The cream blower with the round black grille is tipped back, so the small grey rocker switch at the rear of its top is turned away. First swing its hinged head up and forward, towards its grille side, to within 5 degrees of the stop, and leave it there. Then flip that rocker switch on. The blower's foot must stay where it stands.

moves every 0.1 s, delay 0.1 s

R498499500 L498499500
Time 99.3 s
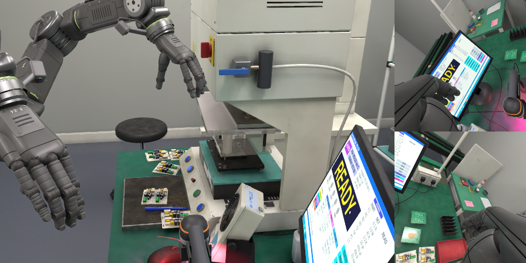C523 R453568355500600500581500441081t513490603i518589604m503590605r489590602l476588586e365521336 L486566466500600500419500559081t513510603i518411604m503410605r489410602l476412586e407545515

Lt500501500i500498500
Lt500507497i500492496m500495498r500498499
Lt500513493i500488493m500490494r500492496l499496497
Lt499516489i500483489m500483489r500486492l499491493
Lt499514489i500485489m500487491r500485490l498485486
Li500489491m500491493r500491493l499487488
Li500493493m500495495r500494495
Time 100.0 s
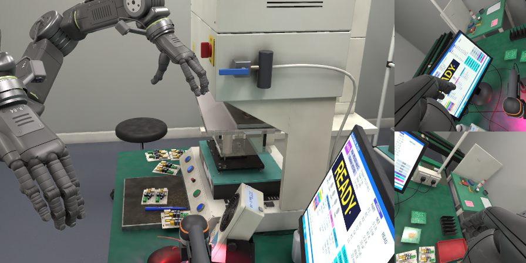C523 R453568355500600500581500441081t513490603i518589604m503590605r489590602l476588586e365521336 L486566466500600500419500559081t512527593i517397597m503395596r489397595l476405580e407545515

Li500499497r500495496
Lt501501499i500497495l499497496
Lr500498498
hold
L498505495500499499500
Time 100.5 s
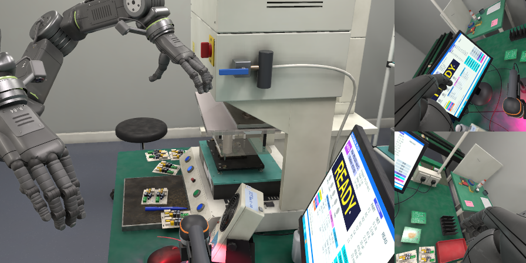C523 R453568355500600500581500441081t513490603i518589604m503590605r489590602l476588586e365521336 L486566466500600500419500559081t512531589i517391591m503390591r489389588l475396572e407545515

L498513488500497498500
L499526481499494497500e502507504
R498500499 L501537474499492496500e503506504
L505548473498490494500e505504502
L510557475498489494500e510504501
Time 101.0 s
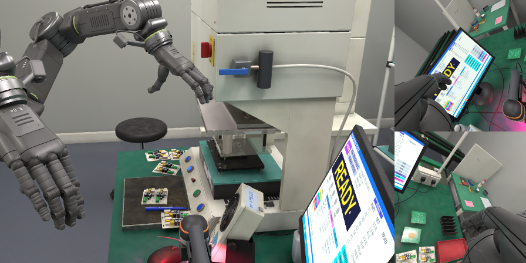C523 R453568355500600500581500441081t513490603i518589604m503590605r489590602l476588586e365521336 L487573461502600500416502555081t513532589i517390589m503390591r489389588l475396571e407546515

L515562482498488493500e514502499
L520564491498488493500
L525563501498488493500
L528561510498488493500
L531558519498488493500
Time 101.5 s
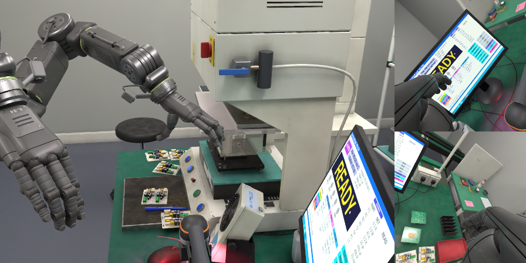C523 R453568355500600500581500441081t513490603i518589604m503590605r489590602l476588586e365521336 L494597455511599499409511540081t513532589i517390589m503390591r489389588l474396571e412546515

L533555526498488493500
L535552532499488493500
L536549536499487493500
L536545538499487493500
L535540539499488493500
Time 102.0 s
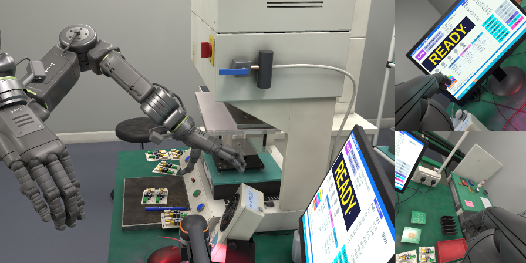C523 R453568355500600500581500441081t513490603i518589604m503590605r489590602l476588586e365521336 L508619464520598498405520524081t513532589i517390589m503390591r489389588l474396571e423555516

L532535536500489493500
L527529533500490494500
L521522527500492495500
L516515521501494497500
L510509514501496498500
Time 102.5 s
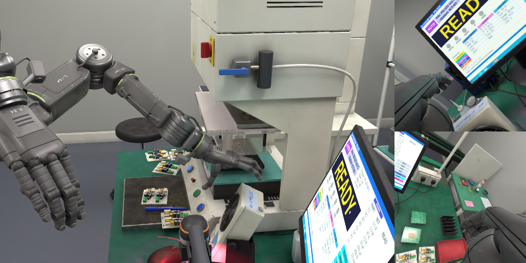C523 R453568355500600500581500441081t513490603i518589604m503590605r489590602l476588586e364521336 L521633478528596499404528510081t513532589i517390589m503390591r489389588l474395571e429567518

L505504508
hold
hold
hold
hold
hold
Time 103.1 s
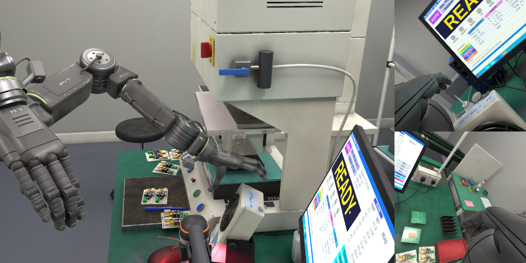C523 R453568355500600500581500441081t513490603i518589604m503590605r489590602l476588586e364521336 L524636481529596501405529506081t513532589i517390589m503390591r489389588l474395571e430569518

L498499500
L497498500
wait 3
L499500500t500499501i500501501m500500501r500501501l500501501
L502506499500500501500t500495504i500505504m500505504r500506504l502505505
L506514499500500502500r500506504
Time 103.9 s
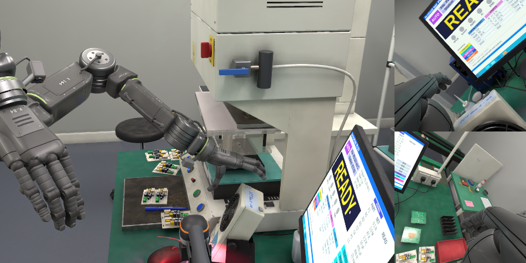C523 R453568355500600500581500441081t513490603i518589604m503590605r489590602l476588586e364521336 L524636482529596501405529506081t513531589i517390590m503390591r489389588l475396571e430569518

L511523499500500503500t500496503i500504504m500505504r500505504
L513530499500500504500t500498502i500504503m500504503r500503503l500499499
L513533499501500505500r500502502
L511532498501500505500t500498502
L508526498501500504500t500499500i500502501
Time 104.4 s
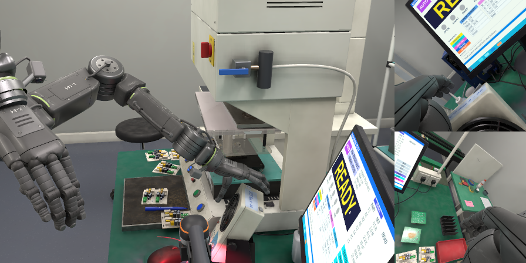C523 R453568355500600500581500441081t513490603i518589604m503590605r489590602l476588586e364521336 L528645481525597501403525506081t513526594i517397595m503397597r489396594l476402578e436574516

L504520499t500493504i500506503m500503501
L502512499t500499500i500499500m500499500
L500505500t500494504i500501501m500501501
Lt500488505i500504502m500503501
Lt500485506i500507503m500505501
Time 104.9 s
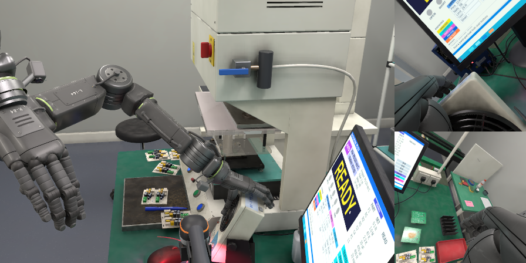C523 R453568355500600500581500441081t513490603i518589604m503590605r489590602l476588586e364521336 L531653481521598502402521507081t513522597i517399597m503398597r489396594l476401577e441579514

Lt500506496i501497498m500498499
Lt500512494m500496499
Lt487509496i501509505m500510506r500509506l498506505
Lt487495502i500515506m500514505r500517506l499510508
Lt489484505i500517505m500515504r499518506l499510508
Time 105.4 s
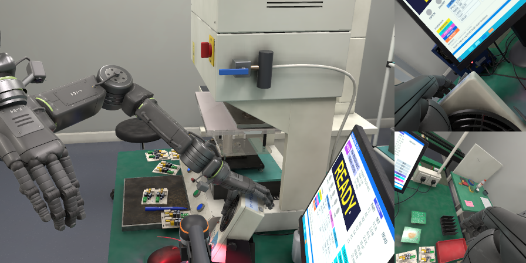C523 R453568355500600500581500441081t513490603i518589604m503590605r489590602l476588586e364521336 L531653481521598502402521507081t509523597i518402598m503401599r489399596l476403579e441579514

Lt498477505i499507504m500515503r500518504l501511506
R498499500 L498499500500500501500t501479504i499507503m500513502r500518502
Lt500480503i500518503m500512502r500518501l502508504
L498502500t499476503i500518503m500514501r500518501l501506503
Lt501472504i500512502m500514500r501518500
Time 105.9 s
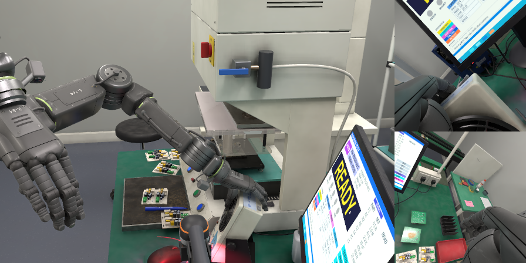C523 R453568355500600500581500441081t513490603i518589604m503590605r489590602l476588586e364521336 L531652481521598502402521507081t499512600i518415604m503422605r489419601l476416588e441579514

Lt502471504i500508502m500515499r501518499
Lt503471504m500516498r501518499
Li500506501m500516497r501517499
hold
hold
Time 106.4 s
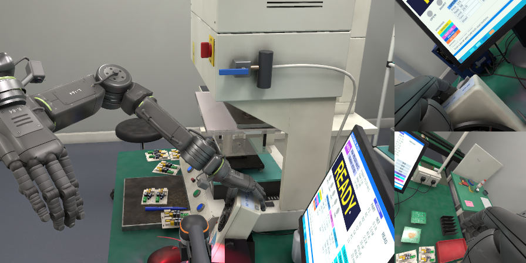C523 R453568355500600500581500441081t513490603i518589604m503590605r489590602l476588586e365521337 L531652481520598502402520507077t498513600i518419605m503429606r489425601l476417589e441579514

L499505500499499497500
L499506501499499494500
L497506501498500491500
L497506501498500488500
L496506501498500485500
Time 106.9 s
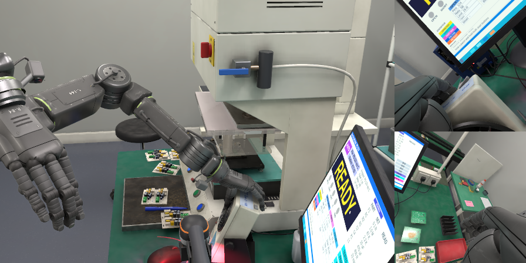C523 R453568355500600500581500441081t513490603i518589604m503590605r489590602l476588586e365521337 L530652481523597502403523507077t498514599i518420605m503429605r489425601l477417589e440579514

L496506501497500484500m500497500r501503501
L496506501497500483500m501495499r501504501
L496505501497500483500m501495499r501507501
L495505501497501484500m501499499r501513501
L495505501497501484500m500504499
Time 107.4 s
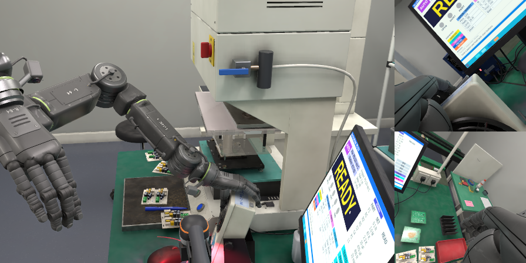C523 R452568355500600500581500441081t513490603i518589604m503590605r489590602l476588586e365521336 L528651481538592501408538506081t496515599i518417604m504424605r490421602l477416588e437579516

L494505501497501484500m500506500r500515501
L493505501497500484500
L493506501497500485500
L493506501497500485500
L493506501497501486500
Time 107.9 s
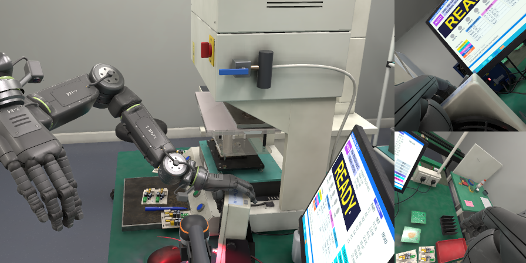C523 R453568355500600500581500441081t513490603i518589604m503590605r489590602l476588586e365521337 L525650482554584499416554505080t497513599i518416604m504424605r490421602l477416588e435580517

L493506501497501487500
L495506500497501489500
L497506500497500491500
L498506500498500493500
hold
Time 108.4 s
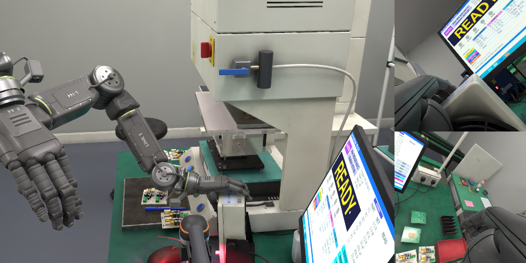C523 R452568355500600500581500441081t513490603i518589604m503590605r489590602l476588586e365521337 L523650482565576497424565504080t497513599i518416604m504424605r490420602l477416588e434581518

hold
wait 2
L502505500t502485504i500504501m500503500r500508501l500502501
L502504500t501500500i500500501m500501500r500500501l500499500
L501501500t500501499i500499500m500499500r500499500
L499497500t500501499i500499500m500498500l500499500
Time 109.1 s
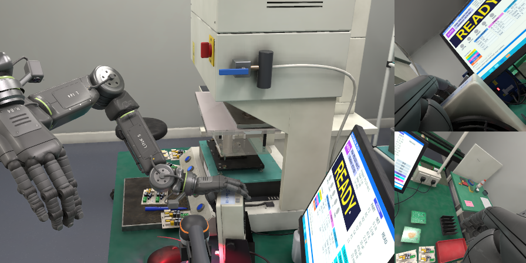C523 R453568355500600500581500441081t513490603i518589604m503590605r489590602l476588586e365521337 L522650482566575497425566504081t496514599i518414604m504424605r489419603l477415588e434581518

L497490500499500502500t500501499m500498500r500500501l500499499
L496482500500500507500t500501499i500499500m500498500r500499500l500498499
L495472498500500513500t506506498i500491497m500488500r500490498l500494496
L496465495501500518500t510510496i500487493m500481495r500481493l500490493
L498462489501500521500t510512493i499485490m500477490r500483492l499489491
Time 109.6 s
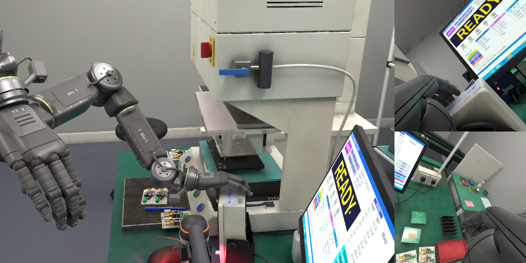C523 R453568355500600500581500441081t513490603i518589604m503590605r489590602l476588586e365521336 L522646482561579497421562503081t498519596i518410603m504417605r489414602l477411585e431578519

L501463483501501522500t510509494i499485489m500483490r500483488l498488489
L504467478500501522500t506505496m499488491r500490492l498492492
L505473475500501520500t507502498m499493494r500493494
L505480476500501517500l499497496
L504486479499501513500t500500499m500498499l499497496
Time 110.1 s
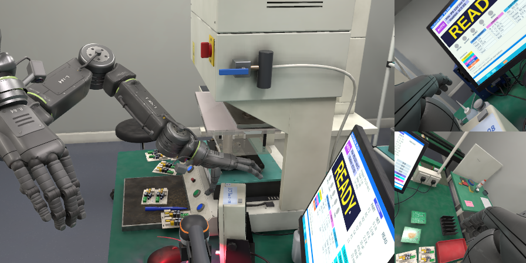C523 R453568355500600500581500441081t513490603i518589604m503590605r489590602l476588586e365521336 L522634477536593499407536504081t512531590i518390590m503391592r489390589l475399574e430565517

L502492487499501508500l499497496
L500496493t499500500
hold
Ll499497496
hold
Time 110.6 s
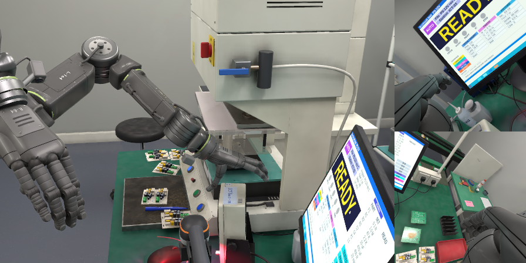C523 R453568355500600500581500441081t513490603i518589604m503590605r489590602l476588586e365521336 L523630471524597499403524505081t513531589i518390590m503389591r489389588l475397573e434561513

hold
Lt504498502
Lt527481509i502497498m500498500r500499500
Lt549453505i503494495m500492500r499496499l498499498
Lt550426488i504492493m500485496r497494497l495499498
Lt522414470i503493494m501486495r497494497l494501501
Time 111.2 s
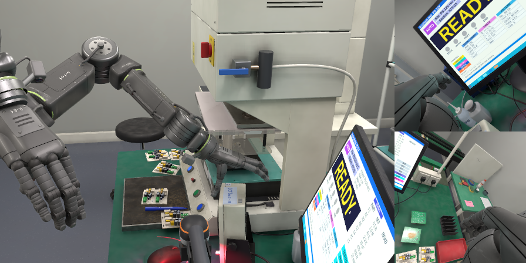C523 R453568355500600500581500441081t513490603i518589604m503590605r489590602l476588586e365521336 L523630471524597498403524505081t541512598i519387588m503385591r489387587l474396571e434561513

Lt487426467i502496496m501494498r497494496l494500500
Lt477455478
Lt484483491i499503503m500502502
Lt494502505i494519517m499516511r500507507l499501500
Lt493517512i491547526m499560515r502538519l501517512
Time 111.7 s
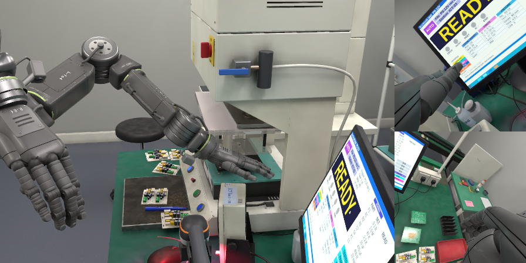C523 R453568355500600500581500441081t513490603i518589604m503590605r489590602l476588586e365521336 L523631471524597498403524505025t553415561i522381582m504373588r485379582l467397572e434561513

Lt485529512i494567519m501583486r505574504l508552512
Lt475536502i498555507m502566462r506574470l513566486
Lt476531495i500530498r504545458l510547467
Lt483518495r502513472l507516470
Lt492509498i500505499m500501495l503502488
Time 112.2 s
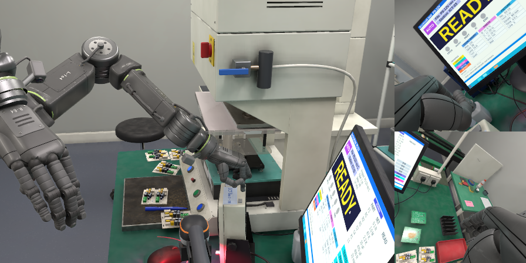C523 R453568355500600500581500441081t513490603i518589604m503590605r489590602l476588586e365521336 L523631471524597498403524505000t528452571i514453607m505463568r491465568l479466565e434561513

Lt497504499i501504499r500500495l501500495
L499503500t498503498i501504499
L500510500500500501500
L501515500r500500499
L500518500
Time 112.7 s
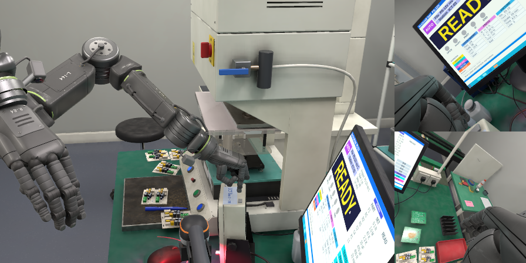C523 R453568355500600500581500441081t513490603i518589604m503590605r489590602l476588586e365521336 L523632471524597498403524505000t518462568i515459605m505464563r492467556l481467551e435562513

L500516500
L499513500
L498509500
L498506500
L497506500
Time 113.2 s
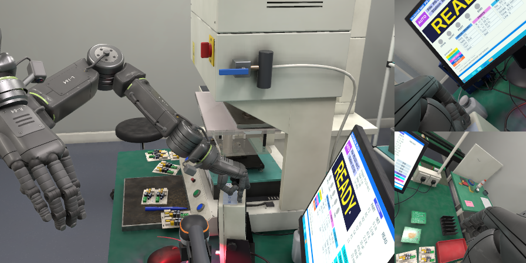C523 R453568355500600500581500441081t513490603i518589604m503590605r489590602l476588586e365521336 L524638471524597498403524505000t518463567i515460605m505464563r492467556l481467551e437566513

hold
hold
hold
L499500500i499501500
L499496500
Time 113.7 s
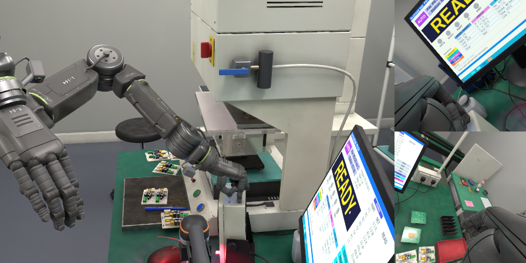C523 R453568355500600500581500441081t513490603i518589604m503590605r489590602l476588586e365521336 L523638471524597498403524505000t518463567i515459605m505464563r492467556l481467551e437566513

L497486501500500498500
L493474501500500494500
L482462501500500489500
L471456502500500486500i500499500
L461458504500500485500
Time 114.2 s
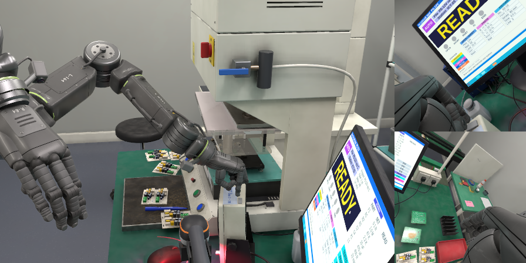C523 R453568355500600500581500441081t513490603i518589604m503590605r489590602l476588586e365521336 L522632472529596498404529505000t518463567i515461604m505464563r492467556l481467551e433563514

L457465504499500486500
L461475504499500488500
L470483503499501492500i500499500
L481491502499500495500
Li500499500
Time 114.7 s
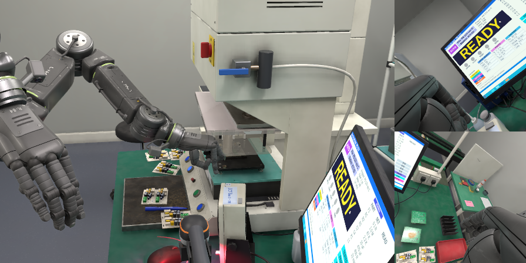C523 R453568355500600500581500441081t513490603i518589604m503590605r489590602l476588586e365521336 L508619473546589498411546505000t518463567i515462604m505464563r492467556l481467551e416558519

L495498500500500499500i500499500
hold
Li500499500
hold
Lt500499502i499497501
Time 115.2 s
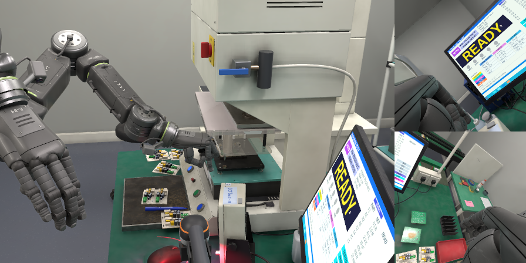C523 R453568355500600500581500441081t513490603i518589604m503590605r489590602l476588586e365521336 L506618474547588497412548505000t518463567i515463604m505464563r492467556l481467551e413558520

Lt499500512i498484504m500499509r500501504l501501500
Lt497514531i499467504m499491526r499499520l501502512
Lt496538534i501459501m498467539r498477542l499491532
Lt496545521i503465497m499450530r498454541l495464538
Li504477496m500463514r499447522l494448522
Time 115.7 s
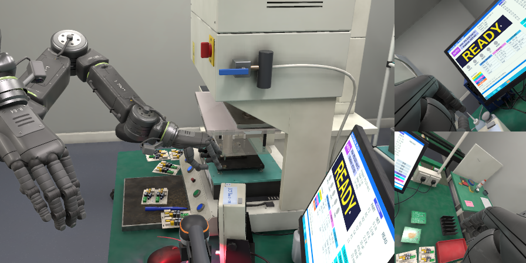C523 R453568355500600500581500441081t513490603i518589604m503590605r489590602l476588586e365521336 L506618474547588497412547505021t515477598i514434608m504453592r491464580l481469566e413558520

Lt499515498m500479501r500470504l496456502
Lm500491499r500485498l500480495
Lr500493499l501493496
Lt500501500m500497500l500496498
Lt500501500l500498499
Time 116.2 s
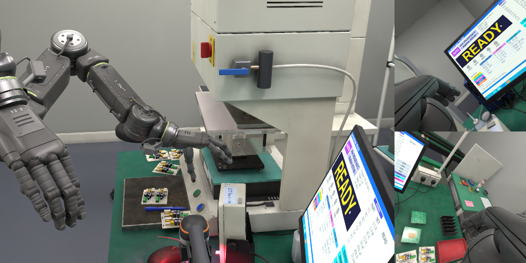C523 R453568355500600500581500441081t513490603i518589604m503590605r489590602l476588586e365521336 L506618474547588497412547505081t513510603i518411604m503411605r490412603l477415587e413558520

hold
Ll500499500
hold
hold
hold
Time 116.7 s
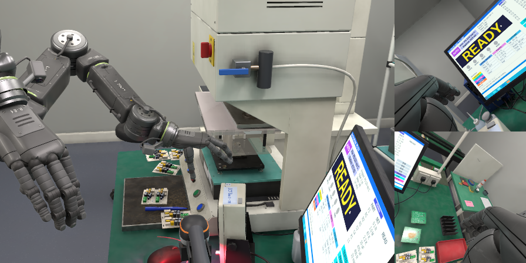C523 R453568355500600500581500441081t513490603i518589604m503590605r489590602l476588586e365521336 L506618474547588497412547505081t512511603i518411604m503410605r490410602l476412586e413558520

hold
hold
hold
hold
hold
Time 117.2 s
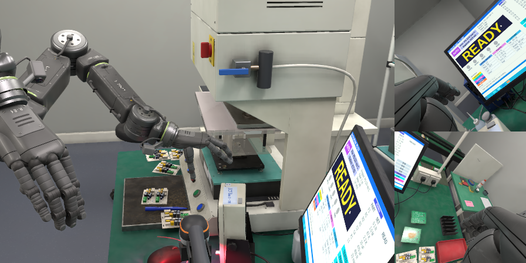C523 R453568355500600500581500441081t513490603i518589604m503590605r489590602l476588586e365521336 L506618474547588497412547505081t512511603i518411604m503410605r490410602l477413586e413558520

hold
hold
hold
hold
hold
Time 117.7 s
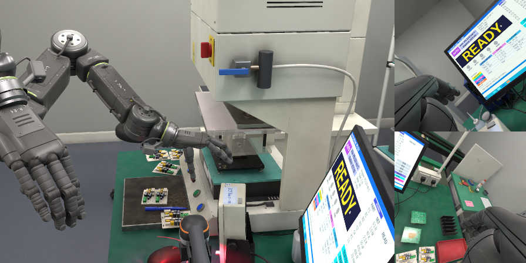C523 R453568355500600500581500441081t513490603i518589604m503590605r489590602l476588586e365521336 L506618474547588497412547505081t512511603i518411604m503410605r490410602l477413586e413558520

done
